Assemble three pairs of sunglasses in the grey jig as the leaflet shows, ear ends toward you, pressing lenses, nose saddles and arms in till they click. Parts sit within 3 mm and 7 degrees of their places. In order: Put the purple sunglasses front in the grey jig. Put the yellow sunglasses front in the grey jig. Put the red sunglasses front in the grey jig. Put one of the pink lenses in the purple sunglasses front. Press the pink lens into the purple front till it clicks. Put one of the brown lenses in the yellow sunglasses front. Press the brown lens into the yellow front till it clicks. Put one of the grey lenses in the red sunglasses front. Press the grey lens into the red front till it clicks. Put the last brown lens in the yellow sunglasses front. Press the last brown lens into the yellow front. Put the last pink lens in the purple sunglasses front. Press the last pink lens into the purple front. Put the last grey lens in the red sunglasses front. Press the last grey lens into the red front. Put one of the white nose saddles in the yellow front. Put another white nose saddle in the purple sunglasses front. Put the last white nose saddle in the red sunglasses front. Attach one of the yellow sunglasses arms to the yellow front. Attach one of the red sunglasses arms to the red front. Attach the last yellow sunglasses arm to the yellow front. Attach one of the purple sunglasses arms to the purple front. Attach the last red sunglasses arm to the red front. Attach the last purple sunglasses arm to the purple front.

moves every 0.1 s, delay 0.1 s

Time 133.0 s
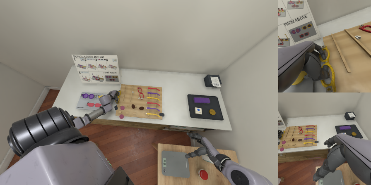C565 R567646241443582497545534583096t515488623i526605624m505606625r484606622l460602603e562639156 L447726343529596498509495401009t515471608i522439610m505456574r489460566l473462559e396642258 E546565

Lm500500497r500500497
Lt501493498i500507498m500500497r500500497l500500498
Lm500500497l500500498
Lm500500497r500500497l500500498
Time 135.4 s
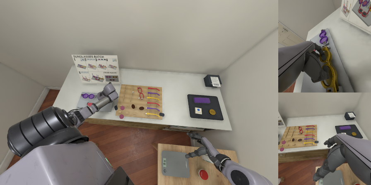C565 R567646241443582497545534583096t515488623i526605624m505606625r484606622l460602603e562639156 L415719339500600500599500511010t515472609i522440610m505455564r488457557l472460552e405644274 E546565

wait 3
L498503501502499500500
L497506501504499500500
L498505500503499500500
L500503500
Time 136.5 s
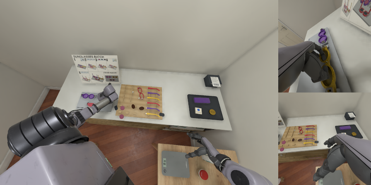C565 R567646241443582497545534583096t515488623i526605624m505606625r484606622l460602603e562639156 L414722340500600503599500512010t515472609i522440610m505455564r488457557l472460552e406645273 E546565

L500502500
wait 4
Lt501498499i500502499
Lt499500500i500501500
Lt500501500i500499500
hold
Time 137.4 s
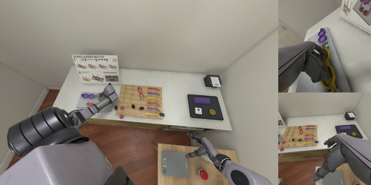C565 R567646241443582497545534583096t515488623i526605624m505606625r484606622l460602603e562639156 L414723340500600503599499512010t515472609i522440610m505455564r488457557l472460552e406645273 E546565

Lt500502500i500498500
Lt500502500i500498500
Lt500502500i500498500
Li500498500
Lt500499500
hold
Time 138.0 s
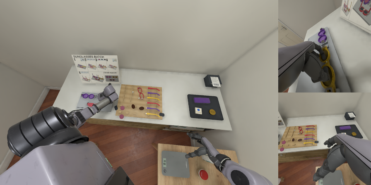C565 R567646241443582497545534583096t515488623i526605624m505606625r484606622l460602603e562639156 L414723340500600503599500512014t515475608i522437610m505455564r488457557l472460552e406645273 E546565

hold
L500491500t500502500i500495500m500501502r500501502l500501501
L503480500500501500500m500501505r500501505l500501504
L516474503500506500500t501501500m500500506r500502506l500501504
L533472506500512500500m500500506r500501505l500501505
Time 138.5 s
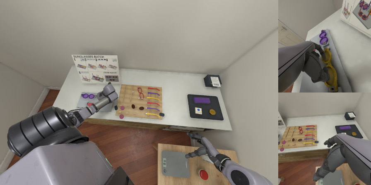C565 R567646241443582497545534583096t515488623i526605624m505606625r484606622l460602603e562639156 L415717340500600504599500511017t515476608i523433610m505456567r488458561l473461554e404644273 E546565

L550477508499517500500m500500505r500501504l500501504
L558484508499521501500m500501504l500501503
L563492509499525501500
L563498509499526500500m500500501
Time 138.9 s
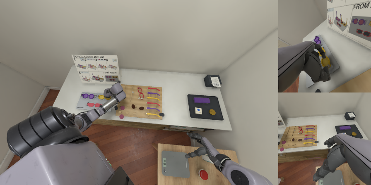C565 R567646241443582497545534583096t515488623i526605624m505606625r484606622l460602603e562639157 L437708343501600503599500483016t515475608i523432610m505457574r489460565l473462559e415649270 E546565

L564500510500527500500
L564500510500527501500
L564500510500527501500
L563501510500527500500
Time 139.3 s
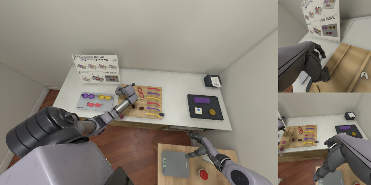C565 R567646241443582497545534583096t515488623i526605624m505606625r484606622l460602603e562639157 L464708347500600501585500447016t516475608i523432610m505456574r489460566l473462559e436653266 E546565

L565503510500527499500
L564507509500526499500
L557517508500522500500
L548526507500517500500
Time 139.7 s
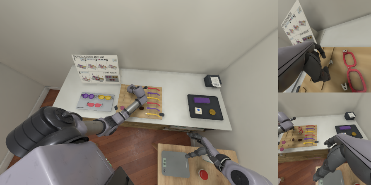C565 R567646241443582497545534583096t515488623i526605624m505606625r484606622l460602603e562639157 L491710351500600500559500419016t516475608i523432610m505456574r489460566l473462559e454652266 E546565

L535525505500511499500
L523519503500507499500
L511511501
hold
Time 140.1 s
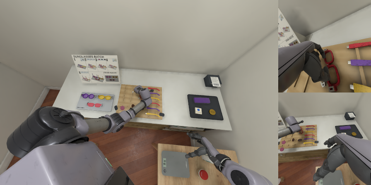C565 R567646241443582497545534583096t515488623i526605624m505606625r484606622l460602603e562639157 L504720353499600499546500411016t516475608i523432610m505456574r489460566l473462559e465649270 E546565

hold
hold
hold
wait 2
L500507501
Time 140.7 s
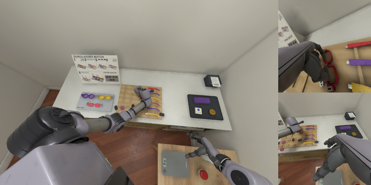C565 R567646241443582497545534583096t515488623i526605624m505606625r484606622l460602603e562639156 L504720353500600500546500411016t516475608i523432610m505456574r489460566l473462559e465648271 E546565

L500513501
L500513501
L500510500
L500505500
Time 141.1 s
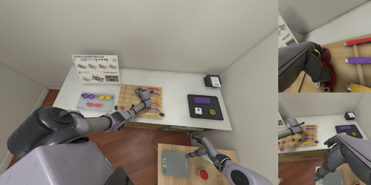C565 R567646241443582497545534583096t515488623i526605624m505606625r484606622l460602603e562639156 L504725353500600500546500411016t516475608i523432610m505456574r489460566l473462559e466648272 E546565

L500502500
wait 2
Lt500498500i500502500
Lt500495500i500505500
Lt500492500i499508500
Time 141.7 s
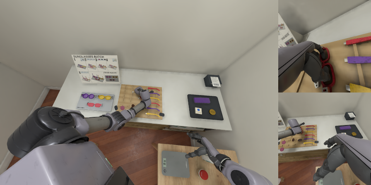C565 R567646241443582497545534583096t515488623i526605624m505606625r484606622l460602603e562639156 L504725353500600500546500411015t516475608i523433610m505456574r489460566l473462559e467648273 E546565

Lt500491500i500505500
Lt500493500i500505500
Lt500504499i500502499
Lt501502498i500505497m500500498r500500499l500500499
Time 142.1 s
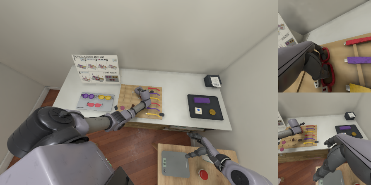C565 R567646241443582497545534583096t515488623i526605624m505606625r484606622l460602603e562639156 L504725353500600500546500411006t515468609i522438611m505456574r489460566l473462559e467648273 E546565

Lt501500497i500506496m500500497r500500497l500500497
Lt501495498i500505498m500500497
Lt501493498i500506498m500500497r500500497
Lt501492498m500500497r500500497l500500498
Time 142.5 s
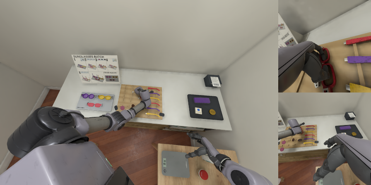C565 R567646241443582497545534583096t515488623i526605624m505606625r484606622l460602603e562639156 L504726353500600500546500411008t516471608i522441609m505456571r489460563l473462557e467648273 E546565

Lm500500497l500500498
Li500507497m500500497r500500497l500500498
L500499500t501493497m500500497r500499497l500499498
L500491500t501494498i500506498m500500497l500499498
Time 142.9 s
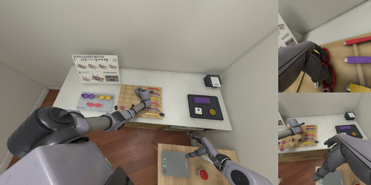C565 R567646241443582497545534583096t515488623i526605624m505606625r484606622l460602603e562639156 L504725353500600500546500411008t516471608i522440610m505456568r489460560l473462555e467648273 E546565

L499483500500502500500m500500497r500499498l500499498
L494480501500511500500t501495498i500505497r500499498l500499498
L487479503500522500500m500499498
L480479504501531500500t500495498r500499499l500499499
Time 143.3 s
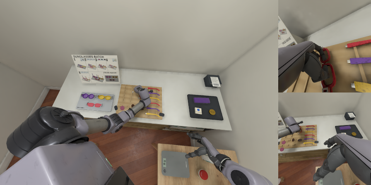C565 R568646241443582497545534583096t515488623i526605624m505606625r484606622l460602603e562639156 L503718354500600500536500407008t516471609i522441610m505456564r488458556l472461552e463649270 E546565

L478480504501535500500
L477487504500535500500i500504498
L475495505500535500500
L469499506500534500500
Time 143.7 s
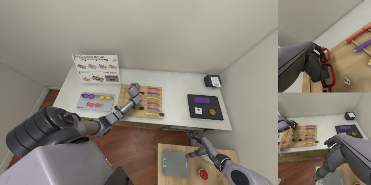C565 R568646241443582497545534583096t515488623i526605624m505606625r484606622l460602603e562639156 L493712355500600500485500401008t515471608i522441610m505455563r488457556l472460551e444653265 E546565

L466500506500530500500m500500501r500500501l500500501
L471500506500522500500
L479500504499515500500
L490500502499507499500
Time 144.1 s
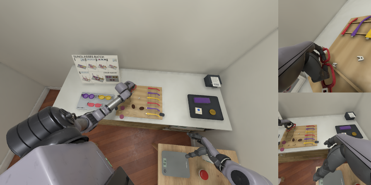C565 R567646241443582497545534583096t515488623i526605624m505606625r484606622l460602603e562639156 L481711358500600501449501414008t515471608i522441610m505455564r488457557l472460552e423651271 E546565

hold
hold
L500500500500500500500
hold
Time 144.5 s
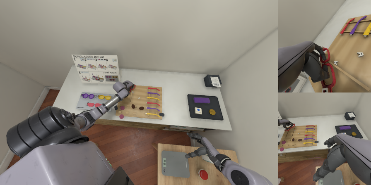C565 R567646241443582497545534583096t515488623i526605624m505606625r484606622l460602603e562639156 L479711358500600500445500416008t515471608i522441610m505455564r488457557l472460552e419649272 E546565

hold
B492500504
B479501512
B464502519
B453502525
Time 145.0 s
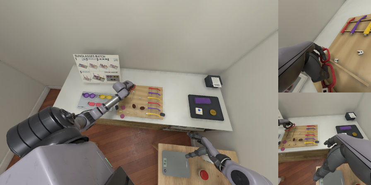C565 R568645236443582496544534583096t515488623i526605624m505606625r484606622l460602603e563639151 L478711352500600501446501416008t515471608i522441610m505455564r488457557l472460552e418649265 E545565

B444501530
B439501533
B441502532
B444502530
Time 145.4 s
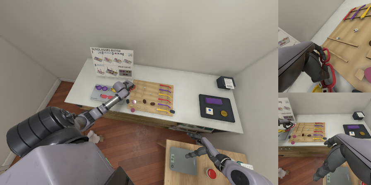C565 R565644240443582496543534583096t515488623i526605624m505606625r484606622l460602603e560637156 L474709356500600500446500416008t515471608i522441610m505455564r488457557l472460552e416647270 E546565

B452501526
B464501519
B479501512
hold
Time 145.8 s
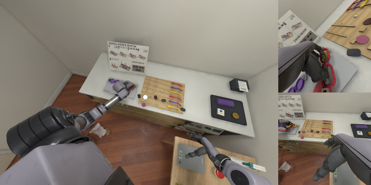C567 R567649236443582496543534584096t515488623i526605624m505606625r484606622l460602603e564642152 L476714351500600500447500415008t515471608i522441610m505455564r488457557l472460552e418652265 E546565

hold
hold
hold
hold
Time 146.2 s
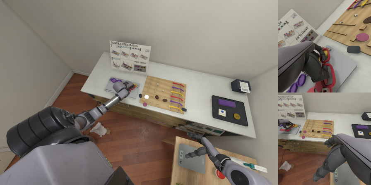C565 R569645242443582496544534583096t515488623i526605624m505606625r484606622l460602603e564639158 L479711358500600501446501416008t515471608i522441610m505455564r488457557l472460552e420649272 E546565

hold
L489500503500508500500
L478500505500517500500
L467500508500527501500
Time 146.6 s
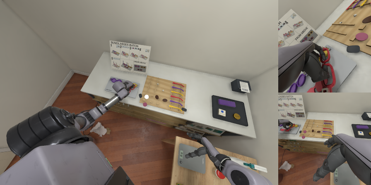C565 R569645242443582496544534583096t515488623i526605624m505606625r484606622l460602603e564639158 L477711358500600500443500418008t515471608i522441610m505455564r488457557l472460552e417648273 E546565

L464501508499533500500
L468503508499537500500
L473506507499539500500
L479511505499537500500
